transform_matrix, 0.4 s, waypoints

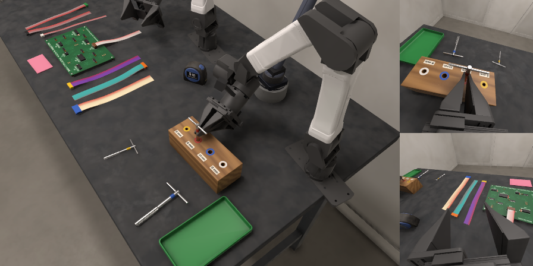R 293 -383 128, 74 56 -37, 61 -79 4, 75. L 306 108 91, 83 25 -50, 27 -96 -4, 7. Camera 554 585 737, -29 -56 -77, -89 46 0
right matrix: 0.264 0.614 0.744 0.293 0.256 -0.788 0.560 -0.383 0.930 0.043 -0.365 0.128; gripper: 0.075
left matrix: 0.494 0.266 0.828 0.306 0.103 -0.963 0.248 0.108 0.863 -0.037 -0.504 0.091; gripper: 0.007

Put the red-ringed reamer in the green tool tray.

left matrix: 0.527 0.289 0.799 0.305 0.172 -0.957 0.233 0.109 0.832 0.014 -0.554 0.149; gripper: 0.000
